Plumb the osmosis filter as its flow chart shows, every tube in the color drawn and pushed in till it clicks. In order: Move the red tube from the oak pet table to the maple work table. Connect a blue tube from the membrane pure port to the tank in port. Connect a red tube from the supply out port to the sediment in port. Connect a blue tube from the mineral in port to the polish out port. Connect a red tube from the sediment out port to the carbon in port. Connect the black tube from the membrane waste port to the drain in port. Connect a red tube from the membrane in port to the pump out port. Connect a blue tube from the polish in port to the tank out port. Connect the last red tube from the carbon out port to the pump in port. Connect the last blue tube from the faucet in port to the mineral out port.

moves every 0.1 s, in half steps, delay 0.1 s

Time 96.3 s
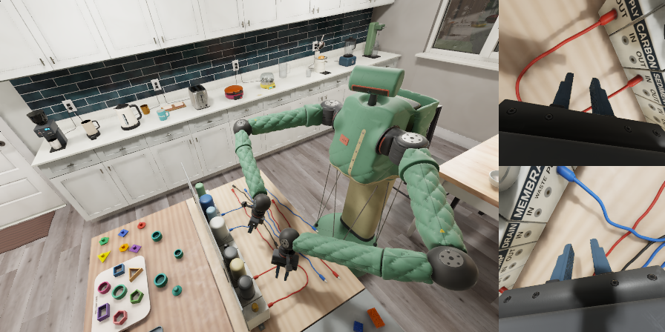C538 R473761445465594500534512593028e474668561 L510761373482593469403489522028e628671333

R490504613506526497500e497498572 L526504553499470496500
R490504613506528497500 L523502553500470494500e450508518
R488502614504528499500 L523504553500470494500e453512518
R489502616504528499500 L523502553499468496500e456516518
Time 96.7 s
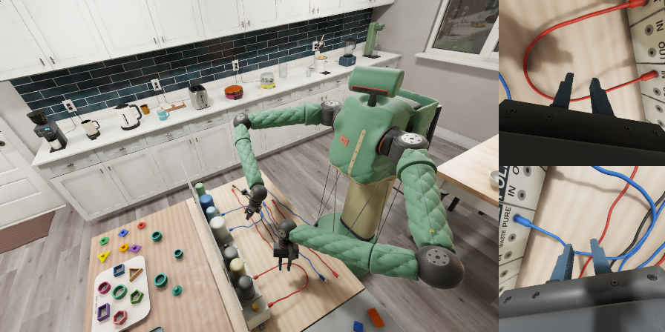C538 R471762465467594509550510586028e474667578 L514762383491594466400492503028e621673335

R491504614506528497500 L525504554500468494500
R492506613506528497500 L523504553500470494500
R490504613506528497500 L523504553500470494500
R490504613503526497500 L525504551500470494500
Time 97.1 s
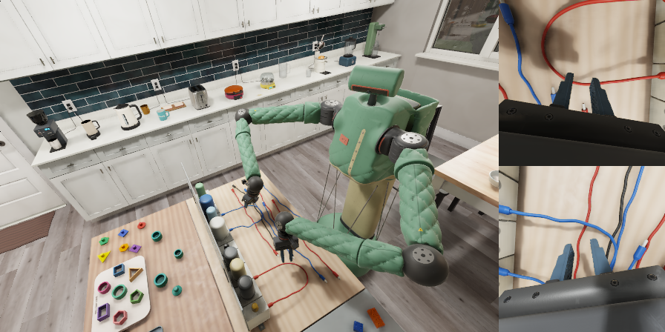C538 R469763489471594518566506575028e477667597 L519764393503594466402496480028e614676338

R488502612503526497500 L523502553501470496500
R491502612503526497500 L523504550501470496500
R490502607503526497500e524498574 L523504547501472496500
R491502609504528496500 L519504537501476496500
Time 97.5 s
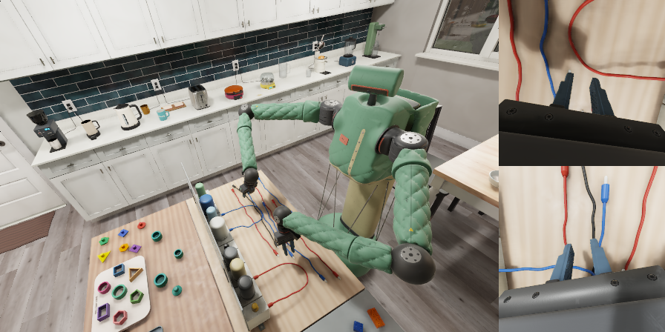C538 R466764515478594525581503559028e482667617 L524765405514594469410499457028e609680341

R491500600503526497500 L512500524501484499500
R494502586503522497500 L508500514
R496500559503514497500 L506498506500498500500
R499498534501508499500
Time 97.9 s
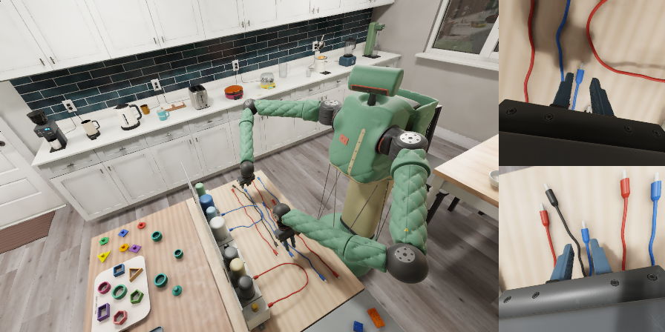C538 R465765530484594529588500548028e488667631 L526765408516594470412500453028e607682342

hold
hold
hold
hold
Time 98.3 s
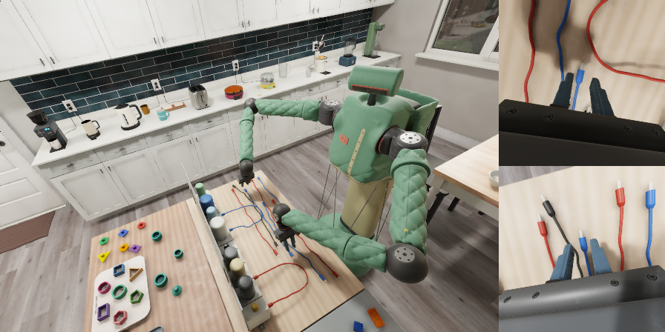C538 R464765531484594530588500547028e489668632 L525765408516594470412500453028e607682342

hold
R504496499 L503498497
R504496496 L504498496
hold
hold
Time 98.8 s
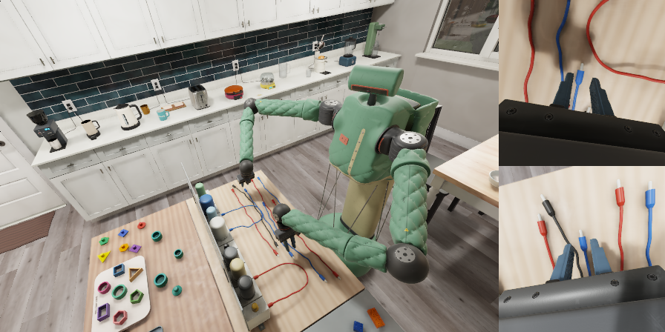C538 R465765531484594530588500547028e489668632 L526765407516594470412500453028e608682342

hold
R503508500 L503508500
R503522500501502501500 L503522500
R501538499 L503540500
R501548499e488520473 L501548501
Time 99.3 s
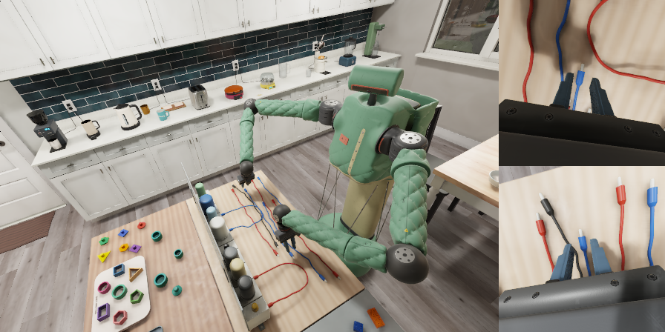C538 R465769531484594530589500546028e488670630 L526769407516594470412500453028e607684342

R501546499500502500500 L501546501
R503534497 L503534500
R504520499 L504522499
R504512501 L506514500
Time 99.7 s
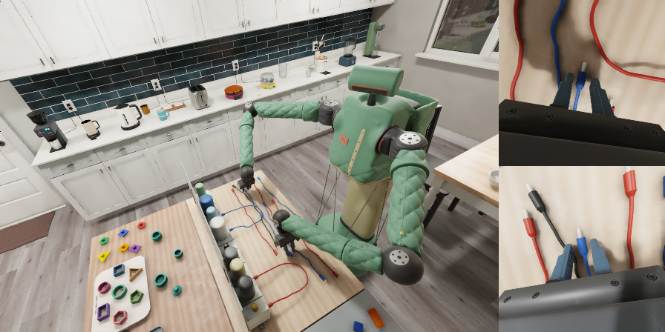C538 R465778531484594530589500545028e487672628 L526778408516594470412500453028e607688343

L503504500
hold
hold
R504506501501500499472 L501498499500500500472
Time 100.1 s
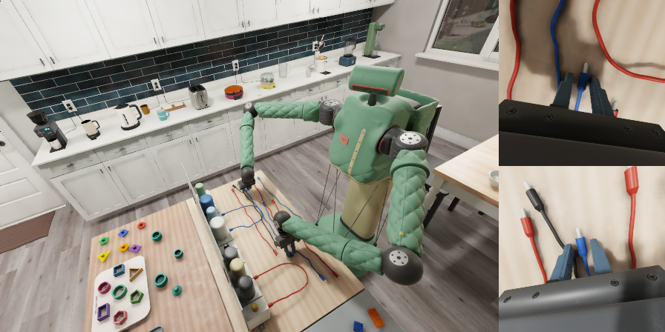C538 R465778531484594530589501545028e487673628 L526779408516594470412500453028e606689344

hold
R504506501
R506506503501498496500
hold
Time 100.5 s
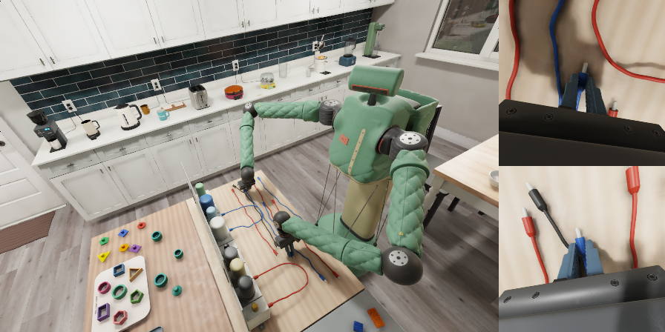C538 R464778530483594530589501545014e487673628 L526779407516594470412500453013e607689343

hold
R504494501500496497500 L499486499501506501500
R500480500497488494500 L494472497504512501500e501484496
R490456496494478494500 L489450497508520503500e506472492
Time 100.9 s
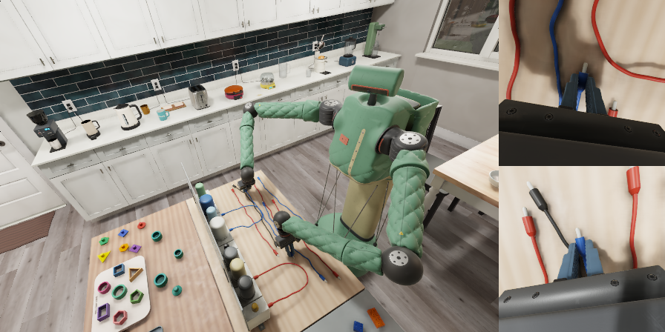C538 R464777530484594530588500547014e488672629 L525778407515594470411500455013e607687343

R483432491492470494500 L480434497510530504500e509464489
R475432491492466494500 L462432504513534504500e494466497
R465442492492464494500 L445440515511536503500e474474508
R455456494492462494500 L422450526510538502500e453482520
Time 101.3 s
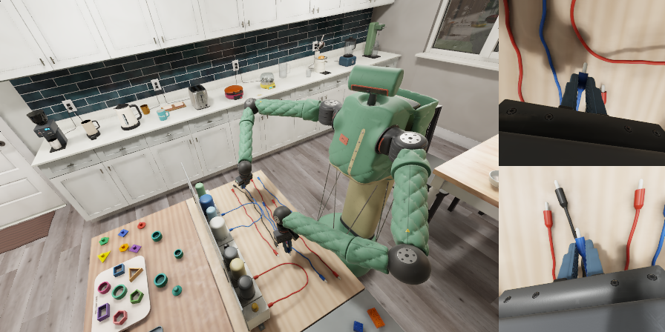C538 R460766529483596521576500565014e490666635 L519765408507597475403500475013e607679342

R451468495493462493500 L412460535510538502500e434484533
R446470493493462493500 L406466544510538502500
R449470491496462493500 L410472554510538502500
R455472485497464494500 L418482562507538502500
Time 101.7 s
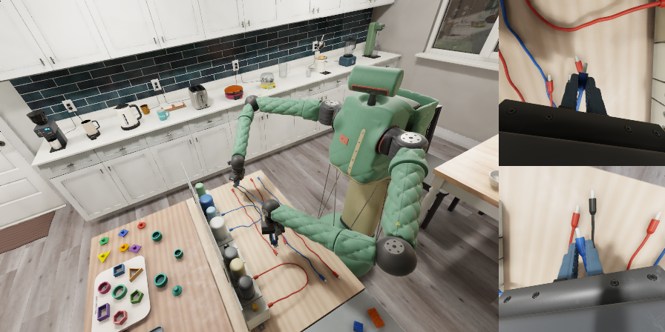C538 R448759528484598511555500584014e492664637 L500758416500598481400501503013e594676348

R458476477497462497500e485494473 L424492571504538501500
R460484467499462499500e478494460 L422500578500540500500
R461490460500462500500e474494450 L424504579499538501500
R464498457500462503500 L424506579496538501500
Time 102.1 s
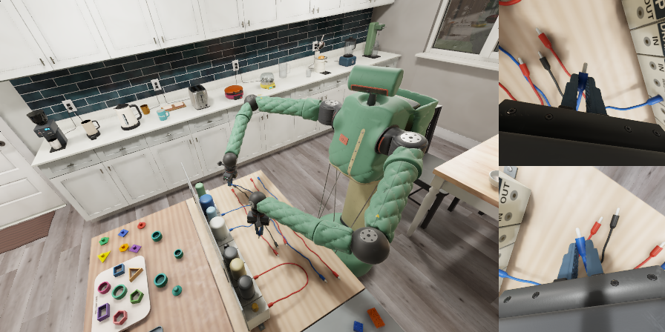C538 R438756521484599505526500596014e489661632 L481757433495598483406501534013e578676361

R465502456500462506500 L425506578494538503500
R467508457500462506500 L425504578494538506500
R470514457500462508500 L428504578494538506500
R471518464500462511500 L426504579494538506500
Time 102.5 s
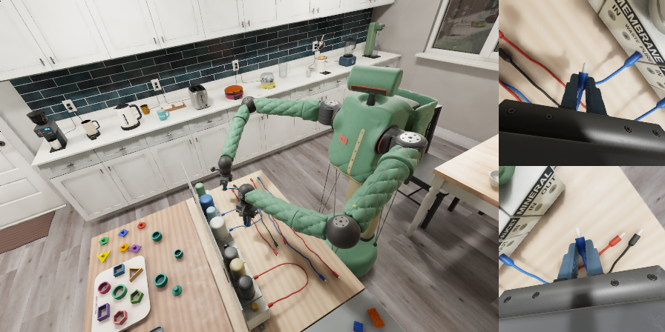C538 R431758513481598500502500600014e485662625 L466759448489598482417501556013e562677376

R474520470500462511500 L425504578496538507500
R481522480497464511500 L430510568496538507500
R483524486496464513500 L437516555494538508500
R486522491496466513500 L449526533494538508500
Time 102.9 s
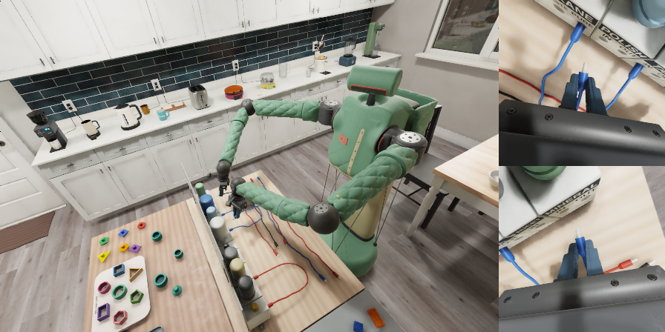C538 R425763508474596493475500597014e484665623 L451761463480596482436501576013e552677391

R489518491497470511500 L463532511496534510500
R494512494497478508500e496508490 L476528495497526508500
R499504496499488504500e496504490 L487518493498518507500
R500498497 L496506496499508504500
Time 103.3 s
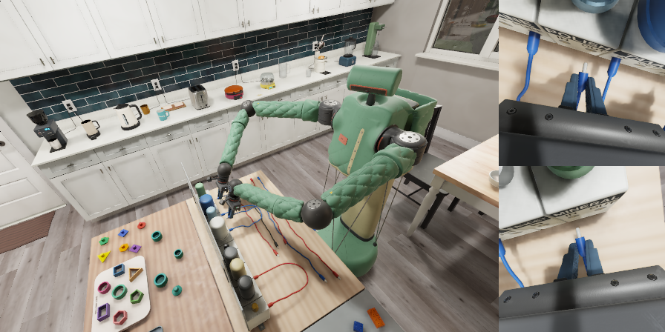C538 R423767506469594485456500590014e485666623 L442768466470594485455500589013e551680393

R503500500500498500500
L503496500
hold
hold
